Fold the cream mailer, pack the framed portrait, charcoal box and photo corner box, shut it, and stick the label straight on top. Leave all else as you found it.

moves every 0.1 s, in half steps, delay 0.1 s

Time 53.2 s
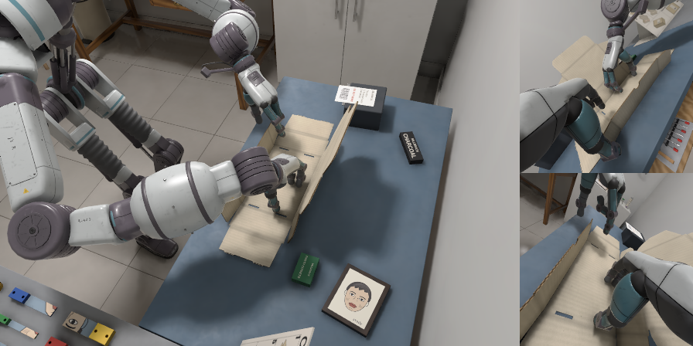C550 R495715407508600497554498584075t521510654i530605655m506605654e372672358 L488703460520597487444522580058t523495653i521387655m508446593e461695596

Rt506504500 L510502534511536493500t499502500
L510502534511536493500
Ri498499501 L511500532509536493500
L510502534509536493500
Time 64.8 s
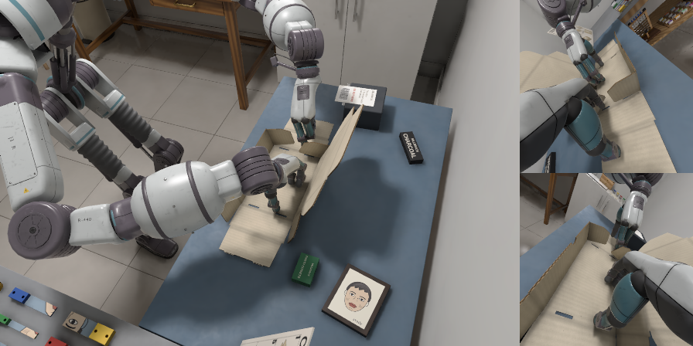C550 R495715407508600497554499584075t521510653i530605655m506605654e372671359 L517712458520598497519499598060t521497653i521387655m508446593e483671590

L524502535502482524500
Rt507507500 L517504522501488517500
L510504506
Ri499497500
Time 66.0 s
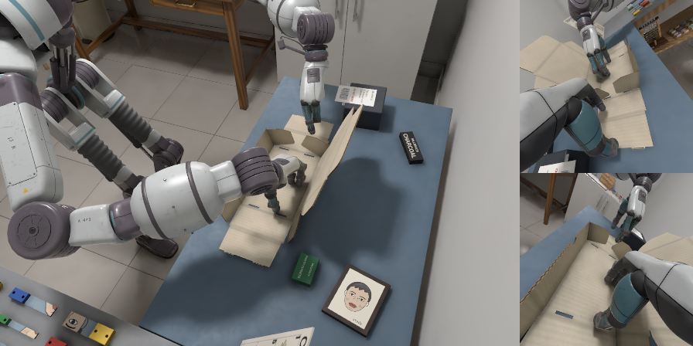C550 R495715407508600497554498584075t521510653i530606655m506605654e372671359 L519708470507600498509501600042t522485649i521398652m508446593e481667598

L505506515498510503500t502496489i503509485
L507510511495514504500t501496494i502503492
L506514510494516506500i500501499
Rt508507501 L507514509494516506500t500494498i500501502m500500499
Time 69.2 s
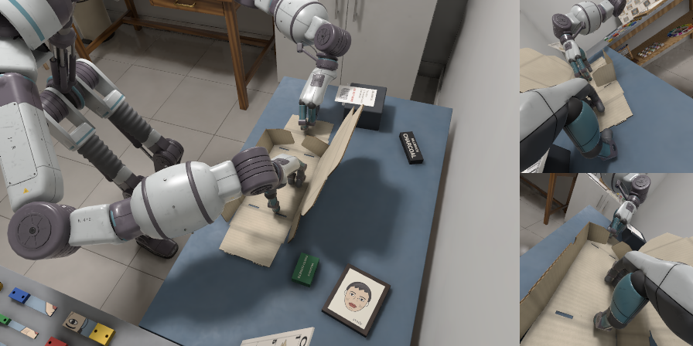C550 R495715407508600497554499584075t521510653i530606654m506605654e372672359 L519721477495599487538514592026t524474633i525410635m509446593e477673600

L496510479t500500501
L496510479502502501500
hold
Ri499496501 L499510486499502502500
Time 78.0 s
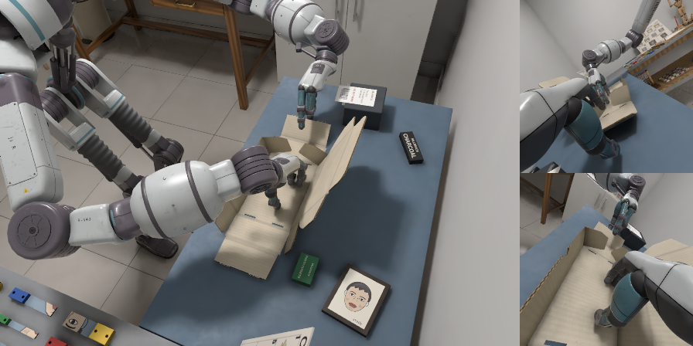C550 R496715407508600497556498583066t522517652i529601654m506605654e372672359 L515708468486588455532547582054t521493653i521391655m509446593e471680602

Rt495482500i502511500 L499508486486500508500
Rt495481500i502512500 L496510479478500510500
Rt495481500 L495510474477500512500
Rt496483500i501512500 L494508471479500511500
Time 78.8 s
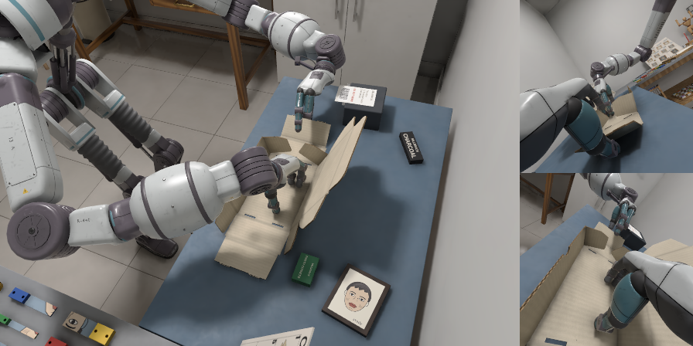C550 R496715407508600497556498583079t517505653i530604654m506605654e372672358 L512708461478575438527566570054t521493653i521391655m509446593e465691597

Rt502494500i501513501 L496488479497500498500e504496498
Rt503496500 L495482481500500496500
Rt503497500 L497478482503500495500
Rt504498500 L494478478504500493500t500499500
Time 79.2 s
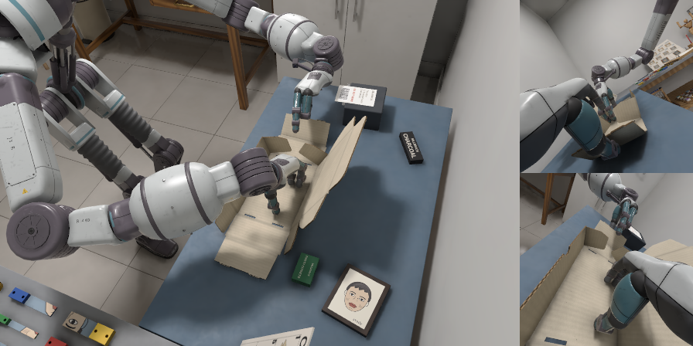C550 R496715406509600497555497583079t518505653i530604655m506605654e372672358 L510704457479574436527568568055t521494653i521391655m509446593e466691596

Rt504498500i500514499 L494476475504500493500
Rt505499501 L493474473507500492500t500498500
Rt505500501 L491472472507500492500
Rt506501500 L492478474507498492500t500497500
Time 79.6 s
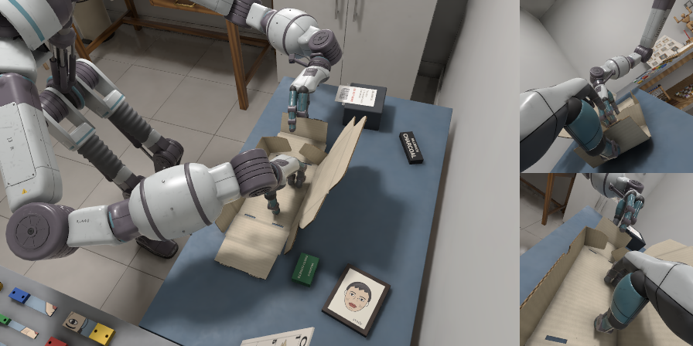C550 R495715406509600498555497584079t518506653i530605655m506605654e371672358 L508699453483577438531564571056t521495653i521391655m509446593e469688595

Rt506502500 L499492483
Rt507503500i500504499 Lt500496500
Rt507504501i500502499
Rt507505501i500500499
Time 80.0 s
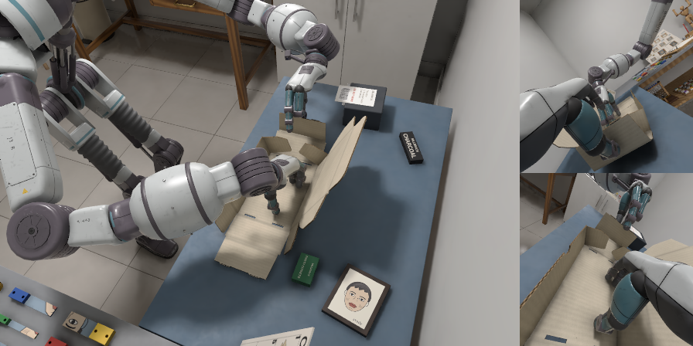C550 R495715406508600497555498584083t519506652i530613655m506605654e372672358 L506695451486579441533560573055t521494653i521391655m509446593e471685594

Rt508506501i500498500 L503504495
Rt508507502i500497501 L496492479t500497500
Rt509509501i500495501 L488480461501500498500
Ri500494501 L484474449e521490473
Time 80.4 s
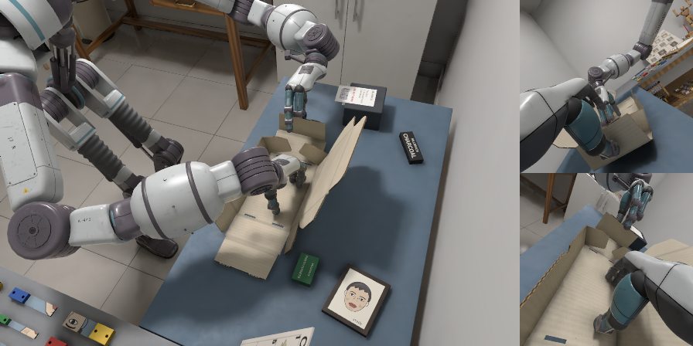C550 R496715406508600496555499584084t519505653i530613653m506605654e372671359 L506694450486579440533561573054t521493653i521391655m509446593e471685594

Rt509511501i500493501 L480476447498500499500e516496470
Rt509512501i499491501 L480482447494502503500e508506467
Rt510513501i499490501 L480490447491502504500t501498500
Rt510514501i499489501 L485498451492500502500
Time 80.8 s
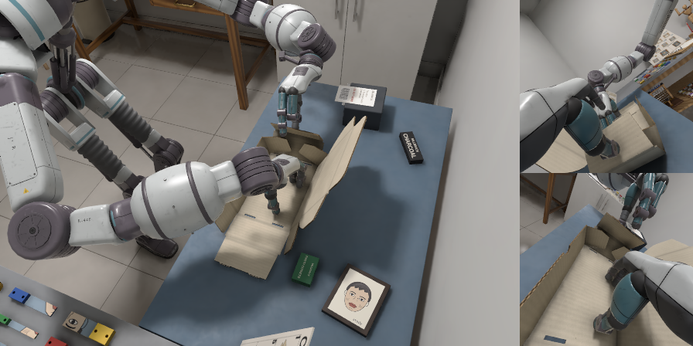C550 R496715406508600496555499584084t519505653i530613654m506605654e372671359 L501688440486578439533561572053t521492653i521391655m509446593e474684588

Rt511516501i499487501 L487506455495500501500t501499501
Rt511517501i499486501 L490510462
Rt511518501i499484501 L493514468t501501501
Rt511519501i499483501 L498512480
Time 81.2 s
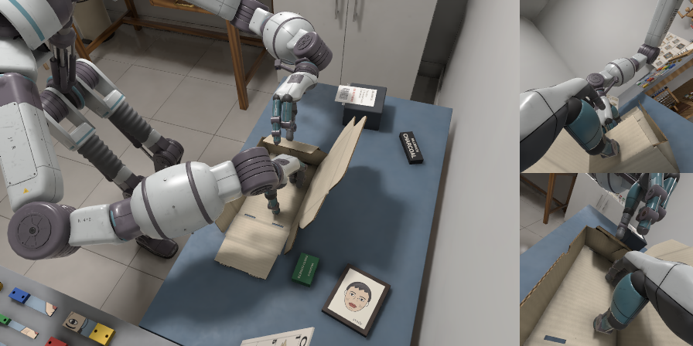C550 R496715406508600496554499584084t519505653i530612654m506605654e372672359 L497687431485576437533564569052t521491654i521391655m509446593e474687581

Rt512520500i500482501 L502512489t500502500
Rt512521500i500481500 Lt500502499
Rt512521500i500480500
Rt510520500i500481500 Lt500503499
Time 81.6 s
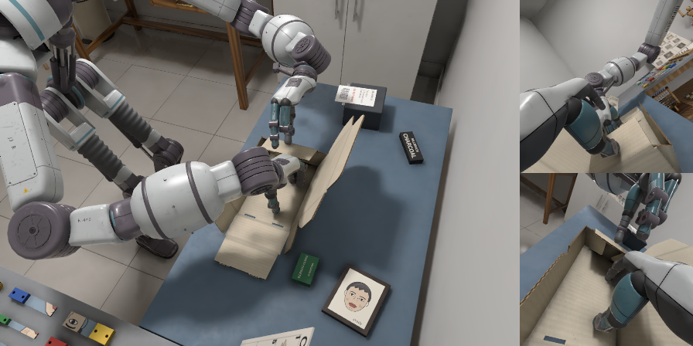C550 R496715406508600496554499584080t522508653i530610655m506605654e372671359 L497688429485576437533564569052t521491654i521391655m509446593e474688580

L506506497t501500500
Rt508517499i500483499 L513496513t500498500i500504500
Rt506515499 L523486532t500494500m500500499
R497554498 L530484551507498500500t501485500i501512500m500500496e511470544
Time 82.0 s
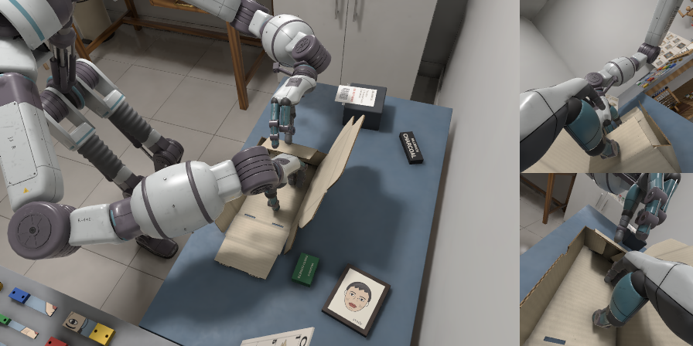C550 R496715406508600496555499584070t526514654i530604655m506605654e372671359 L497687430485576436533564569052t521492653i521392655m509446593e474688580

R497552498t503511499i500488499 L535492558516498496500t501479499i502519499e520454549
Rt502510500i500489500 L539496560520498493500t500504500i500497500m500500501e520450549
Rt501509500i500490500 L538502562517498494500t499512500i499490500e512456547
Rt501508500i500491500 L538502562517498494500
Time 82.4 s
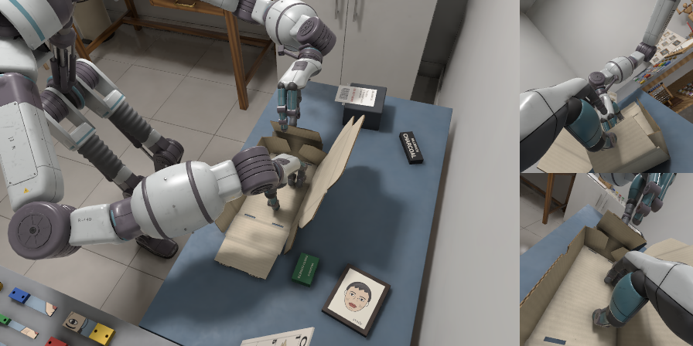C550 R496715406508600496555499583068t526515653i529602655m506605654e372671359 L503684442489581443534557575031t522477653i522406655m509446590e477680590

Rt500507500 L536504561516498496500
Rt499506500i501492499 L526504539513500498500t500501500
Rt499505501i501493500 L515506514
Rt498505500i501494500
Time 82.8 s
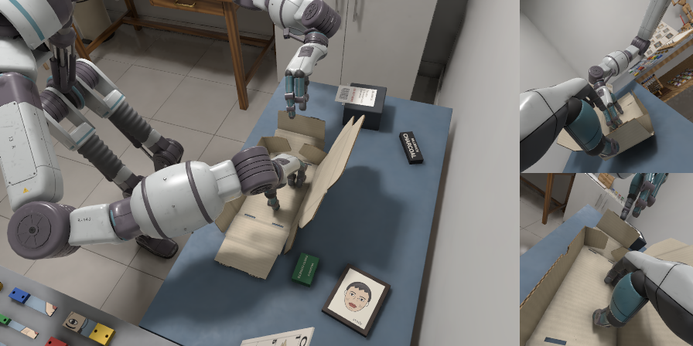C550 R496715407508600496555499583068t525515653i529601655m506605654e372671359 L508684455492587451535548580049t521490653i521395655m509446593e478673598

Rt498504500i501495500
Rt497503500
R494532499t496502501i501496501 L505496491503500499500t501497498i500503497
R487494502500498500500t496501501i501497501 L503474483509498501500t501494496i500504498
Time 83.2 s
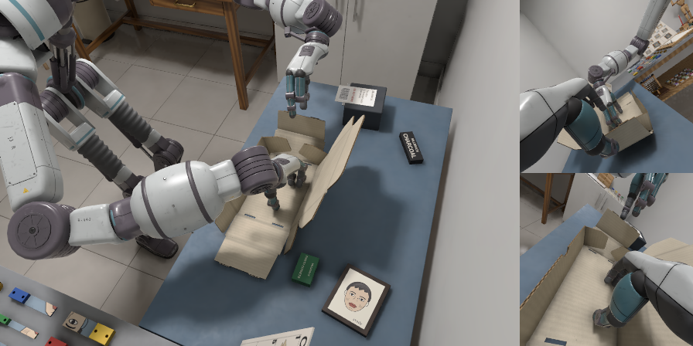C550 R496715407507600496556499583068t525515653i529602654m506605654e372671359 L509684455492587452535548580049t521490653i521395655m509446593e478673598

R478456501t496500501 L499464474517498503500t501488499i501511501m500500498
R469418498t498497500i501500500 L493476468526498504500t500500499i500501496m500500501
R454408491t500496499i500505499 L489496468531496502500t500499499i500500499m500500501
R437424481t501493499i500509499m500503500 L488508465534496502500t500494502i501507499m500500498
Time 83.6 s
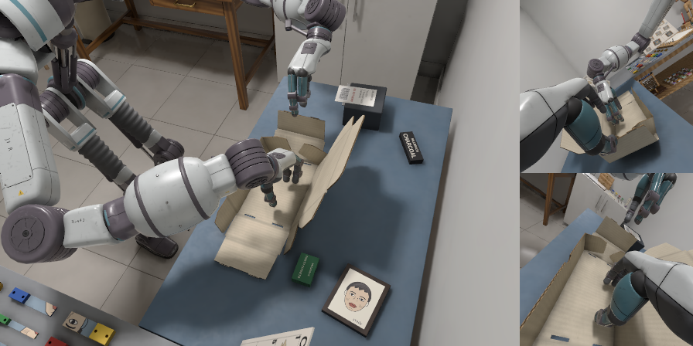C550 R492707406507600496555499583067t520515654i530599655m506605654e369668356 L509679451491592461534539585036t522481651i522404653m509446592e484667592

R425450470499500497500t501490499i500511499m500507500 L492512463536494503500t500503500i500498498m500499500e539456437
R415480455497502494500i500509500 L494516459536494503500t500502499i500498500m500500501
R410502447494502490500m500504500e381460469 L491514460536496503500t500496500i500504499m500500499
R407514445495500488500e374454474 L488514461536496503500t499505501i499498498m500500501
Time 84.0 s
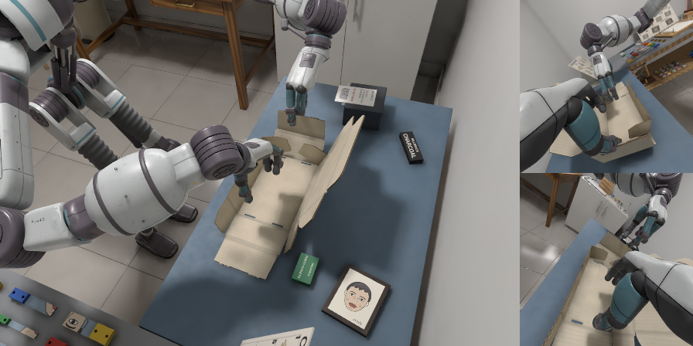C550 R478695401510599495556499583086t521505653i530611654m506611654e355661349 L507681444490598484530518594039t522483651i522402651m509445592e492659580

R409516446494500487500 L492510467530496501500t500503496m500500501
R409518446495500488500 L496506484516498500500t500499501i500500501m500500499
R412516445494500490500 L499504497t500489500i501510499m500501496
R412514445494500490500 Lt497501498i500498499m500500501
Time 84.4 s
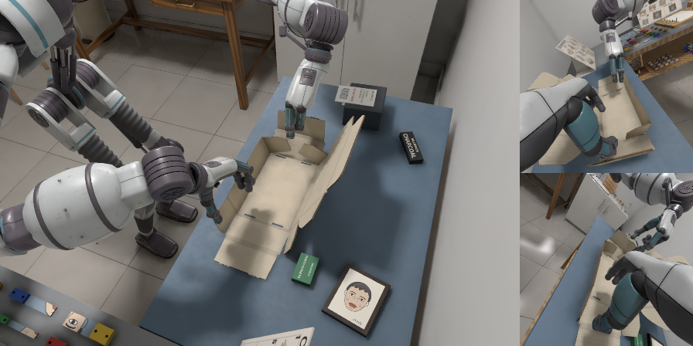C550 R460698389520598490556497583089t521504653i530613654m506613654e329651345 L505684439488599503528500596039t522483650i522401649m509446592e496654567

R410516447494500487500 Lm500500502
R410516444494502487500
R427514454494502490500 Lt502503499
R461508475 Lt500501499
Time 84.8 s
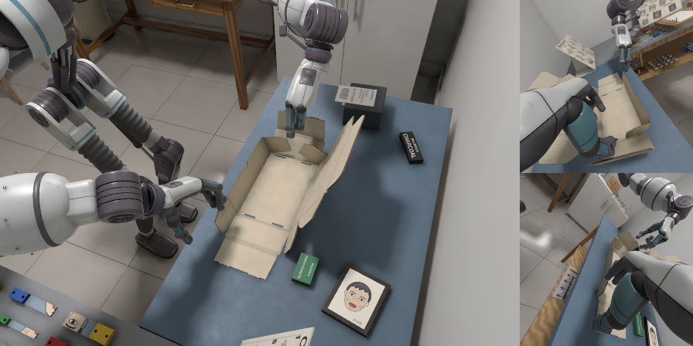C550 R442700378528595486556496583089t521504653i530613654m506613654e306630345 L505684439488599503528500596040t519483648i522400648m509446593e496654567

hold
Lt501500500
hold
R498500499
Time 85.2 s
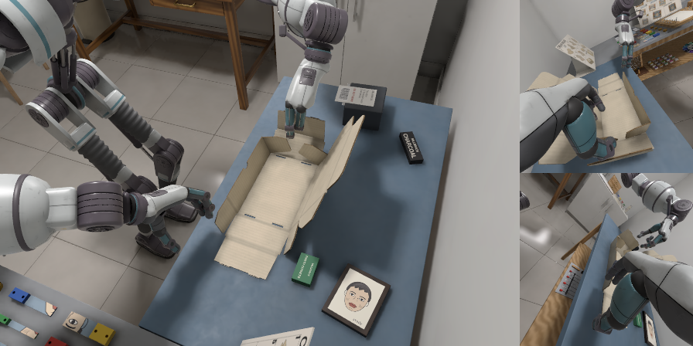C550 R437701375530594484556496582089t521504653i530613654m506613654e301622345 L505684439488599503528500596041t520484647i522400648m509446593e496654567

hold
hold
L497498501
L495496501
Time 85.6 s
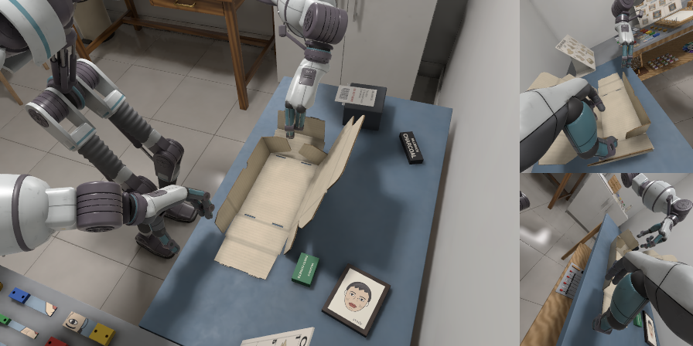C550 R437701375530594484556496582089t521504653i530613654m506613654e301622345 L505684439488599503528500596041t522484647i522400648m509446593e496654567

hold
L496500502
hold
hold
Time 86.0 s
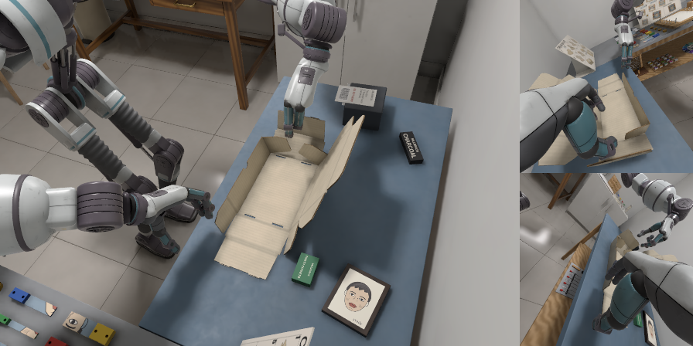C550 R437701375530594484556496582089t521504653i530613654m506613654e301622345 L504683439488599503528500596041t522484647i522400648m509446593e496654568

hold
Lt500501500i500499501
Lt500506503i499493504
Lt501515506i499483506
Lt497522505i500478504
Lt499520501i501482500
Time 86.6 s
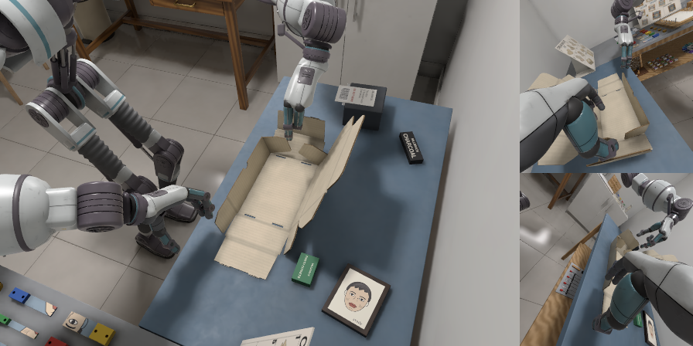C550 R437701375530594484556496582089t521504653i530613654m506613654e301622345 L504683439488599503528500596054t522492651i520390653m509446593e496654568

Lt502514498i501490498
Lt502507499
Lt500503499
hold
